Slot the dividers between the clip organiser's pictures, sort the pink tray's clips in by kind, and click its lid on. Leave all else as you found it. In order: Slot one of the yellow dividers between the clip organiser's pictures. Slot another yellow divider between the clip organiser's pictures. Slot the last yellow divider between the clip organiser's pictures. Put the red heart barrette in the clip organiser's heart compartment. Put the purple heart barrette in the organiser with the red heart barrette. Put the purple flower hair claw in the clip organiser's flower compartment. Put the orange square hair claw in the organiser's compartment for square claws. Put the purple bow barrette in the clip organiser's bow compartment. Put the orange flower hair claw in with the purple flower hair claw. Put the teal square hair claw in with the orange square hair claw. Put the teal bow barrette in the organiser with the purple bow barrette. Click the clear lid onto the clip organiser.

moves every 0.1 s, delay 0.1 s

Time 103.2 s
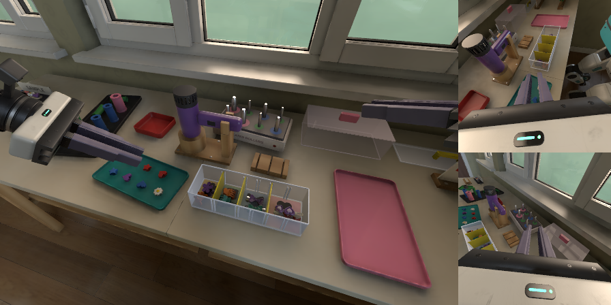C543 R550552339443543570578500563018e637535236 L439576312573565522529500404016e368561230 E491544

E416480
E451488
hold
hold
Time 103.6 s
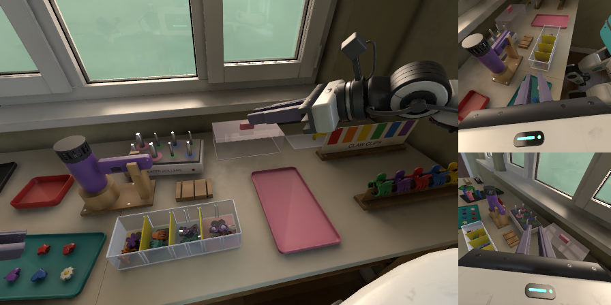C538 R510554349423543547552500585018e627537281 L414578286561565546560500420016e375563185 E472539

hold
hold
hold
hold
R503503508499505500500
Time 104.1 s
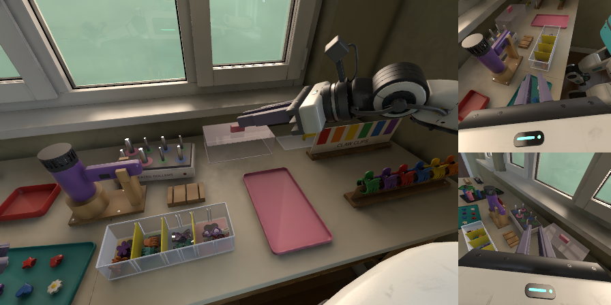C538 R506554349422543545550500587018e625537284 L413578283560565547562500421016e377563182 E470538

R506506517499510499500
R509507523498515499500
R511508527498518499518
R512509528498518499500
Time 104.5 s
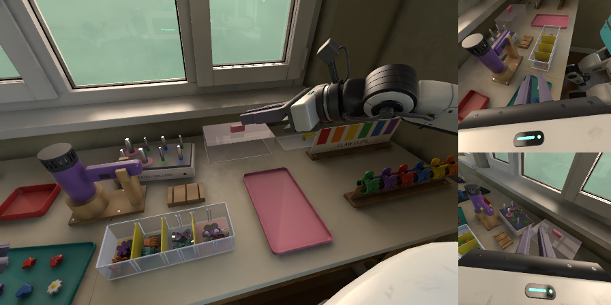C538 R509557357431545557564501577018e624537287 L413578283560565547562500421016e377563182 E470538

R514509528498519499500
R515508527498519500500
R515508525498519500500
R515509524498519499500
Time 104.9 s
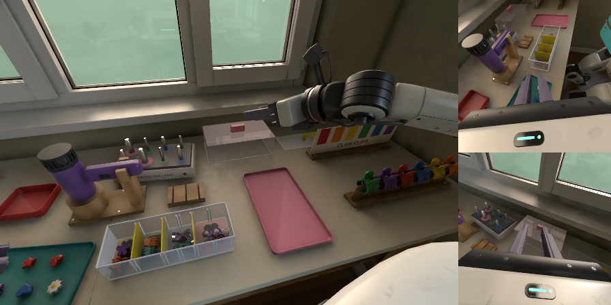C538 R515561369449547572583503556036e620538294 L413578283560565547562500421016e377563182 E470538

R516509524498519499500
R517509523497519500500
R517509522497518500500
R518509521498518499500
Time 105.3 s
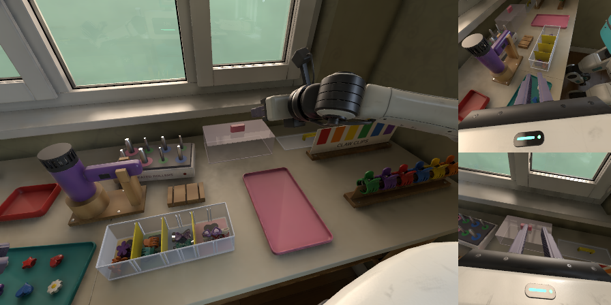C538 R522565379472550582595504531036e614539303 L413578283560565547562500421016e377563182 E470538

R519509520498519499500
R519509519498519500500
R520509519498518500500e483500516
R521509518497518500500
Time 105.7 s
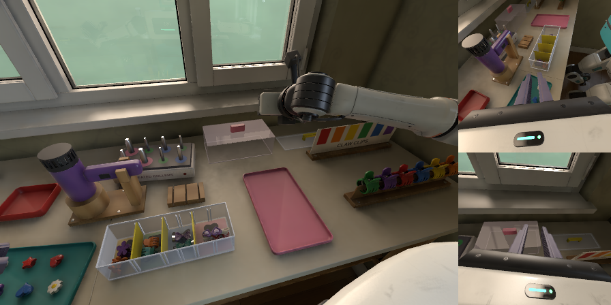C538 R530569388495553584600504503036e607541311 L413578283560565547562500421016e377563182 E470538

R520508517498519500500
R521509515498519500500
R522509515498518500500
R522509514498518500500
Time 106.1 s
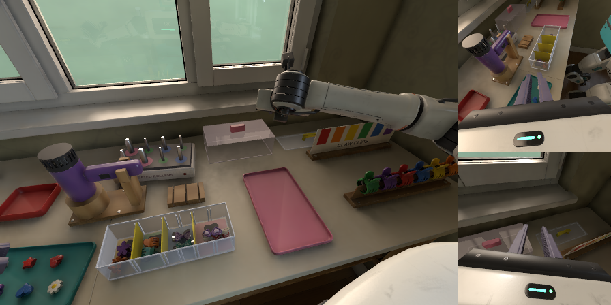C538 R540573395519556580597504475036e599541317 L413578283560565547562500421016e377563182 E470538

R522509513498518501500
R523509512498518501500
R523509512498519501500
R523509511498519501500
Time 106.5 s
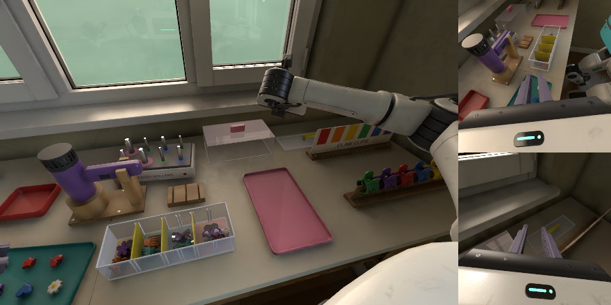C538 R550577401539559570586504449036e592543321 L413578283560565547562500421016e377563182 E470538

R524509510498518501500
R525508509498518501500
R524509508498518501500e483495508
R524509508498518501500e482491508
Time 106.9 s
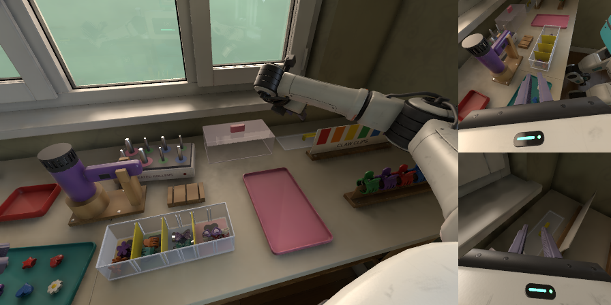C538 R561581406556563554568503426036e584544325 L413578283560565547562500421016e377563182 E470538

R525508507498518501500e482493507
R526509506498518501500e482494506
R526508506499518501500e481497505
R526508506499517502500
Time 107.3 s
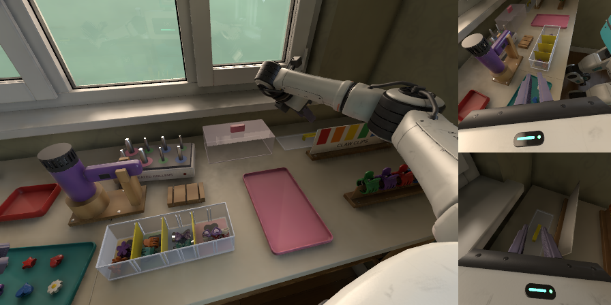C538 R572585409568565534544501410036e576541328 L413578283560565547562500421016e377563182 E470538

R524510505499516502500
R517514503499512501500
R509516501499506500500
R504513501500502500500
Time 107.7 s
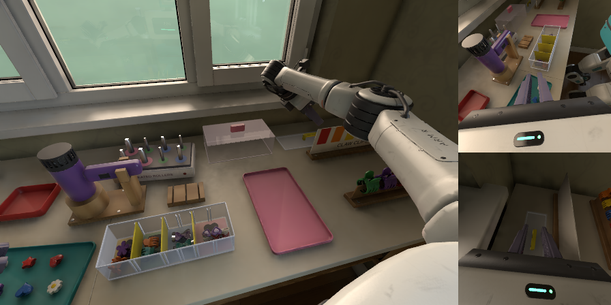C538 R580589410572567518525500403036e566542330 L413578283560565547562500421016e377563182 E470538

R501508501
R499504500
R500501500
hold
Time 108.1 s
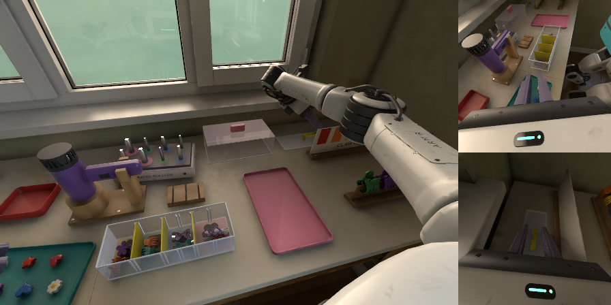C538 R581593411572567518524500403036e564543331 L413578283560565547562500421016e377563182 E470538

hold
hold
hold
R501509499
R502517498500501500500
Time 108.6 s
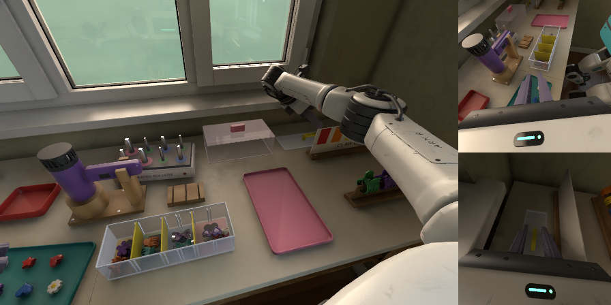C538 R581593411572567518524500403036e564543331 L413578283560565547562500421016e377563182 E470538

R502521498
R500520499
R499519500
R500516500
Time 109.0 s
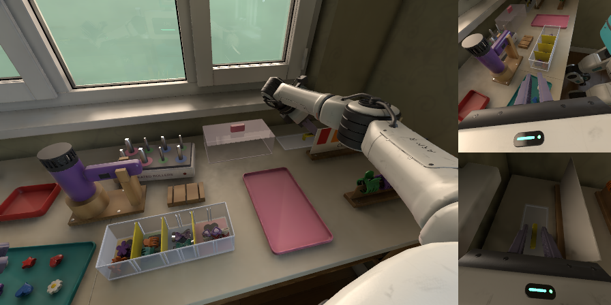C538 R582602410572567517523500403036e564547330 L413578283560565547562500421016e377563182 E470538

R500509500
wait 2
R500500500500500500464
R501500500
hold
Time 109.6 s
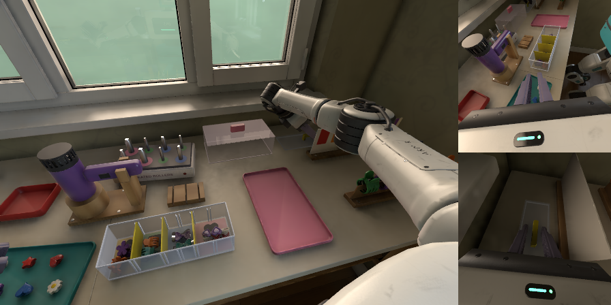C538 R582605410572567517523500403036e563549330 L413578283560565547562500421016e377563182 E470538

hold
hold
hold
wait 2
R500485500
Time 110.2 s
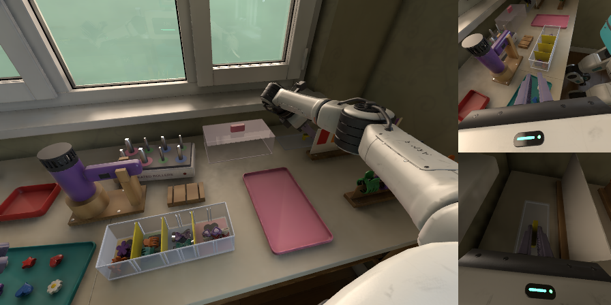C538 R582605410572567517523500403013e563549330 L413578283560565547562500421016e377563182 E470538

R500470500
R500460500
R499456500
R498454498500499499500
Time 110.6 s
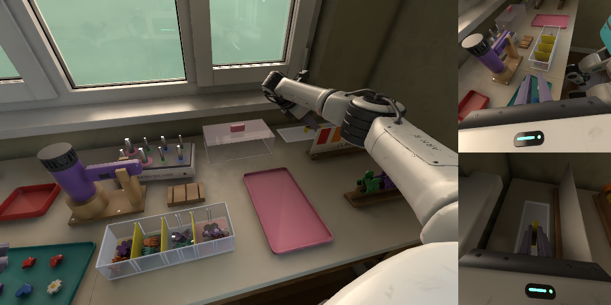C538 R582594410572567517523500403013e565544331 L413578283560565547562500421016e377563182 E470538

R495455496500496499500
R490458492500492500500e521477495
R485463488500488500500e528479492
R481472484499484500500
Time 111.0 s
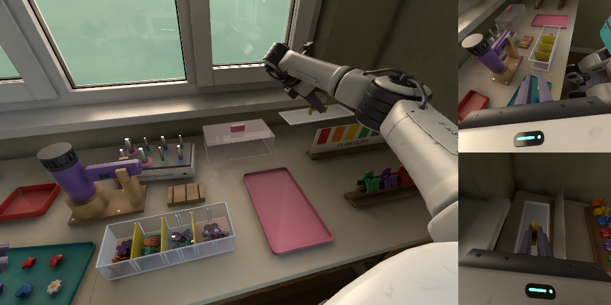C538 R579575408571567523530501405013e571535329 L413578283560565547562500421016e377563182 E470538

R478482483499482500500
R477489482500482500500
R476493481500482500500
R475495482499481500500
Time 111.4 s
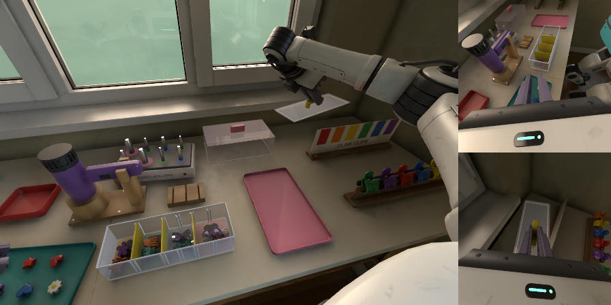C538 R570566401563566541554501416013e584532325 L413579283560565547562500421016e377563182 E470538

R474496482499481500500
R474497482499481500500
R474497481499481500500
R475497481499481501500
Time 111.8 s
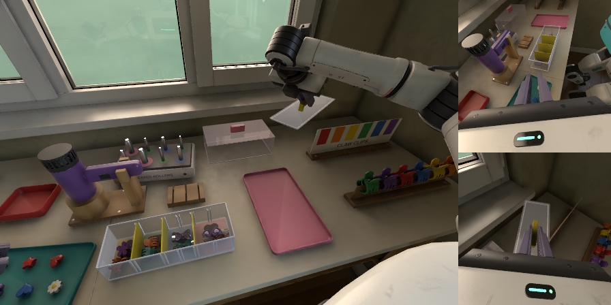C538 R559563393549566557576500435013e592532321 L413579283560565547562500421016e377563182 E470538

R475496481500481501500
R474496481500481500500
R474497480500482500500
R474497480499482500500
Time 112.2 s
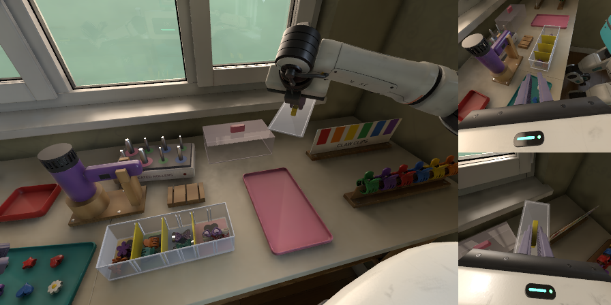C538 R548562384530566568591500460013e598533317 L413579283560565547562500421016e377563182 E470538

R474497480499481500500e510497492
R474497480500481500500
R474497479500481500500
R474497479499481500500
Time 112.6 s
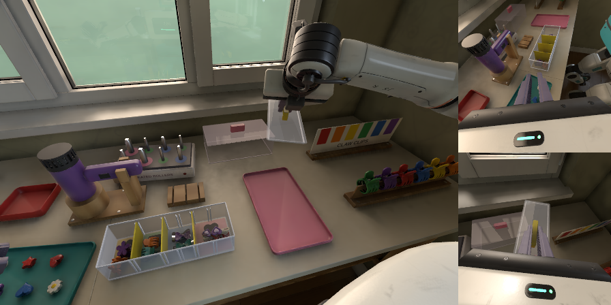C538 R535560374507566574600500491013e603532314 L413578283560565547562500421016e377563182 E470538

R475497478499481500500
R474497478500481500500
R474497478500481501500
R474498478500481501500
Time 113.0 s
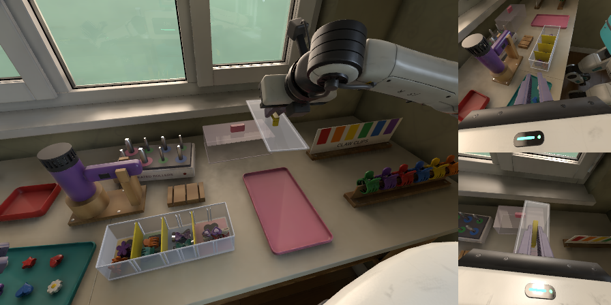C538 R525559365488567574599499516013e605532312 L413578283560565547562500421016e377563182 E470538

R474498478500481500500
R474498477500481500500
R475498476499481500500
R475498476499481500500
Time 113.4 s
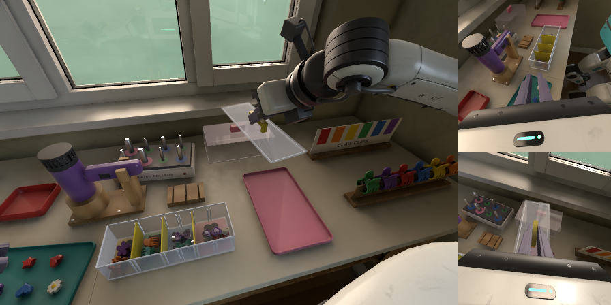C538 R513558355468567567590500544013e608533309 L413578283560565547562500421016e377563182 E470538

R475499476500481500500
R475499476500480500500
R475499476500480500500
R475498476500481501500
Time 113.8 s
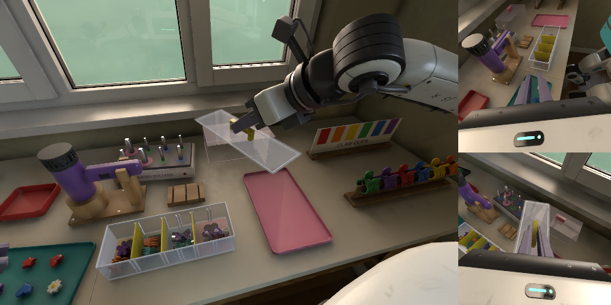C538 R502557345450567555573499568013e608533309 L413578283560565547562500421016e377563182 E470538

R475498475500481501500
R476499475500481500500
R476500475500481500500e492497506
R476499475499481500500e492495507
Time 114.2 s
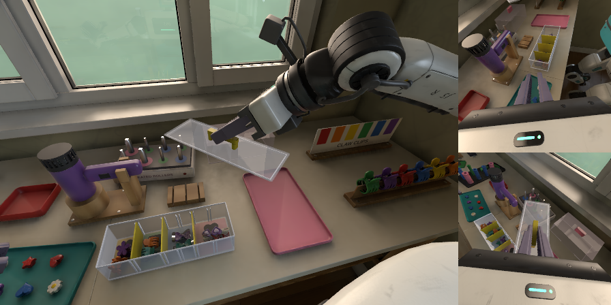C538 R492557334436567538551500586013e607533310 L413578283560565547562500421016e377563182 E470538

R477499474499481500500
R477500474500481500500
R477500475500481501500
R477501475500481501500
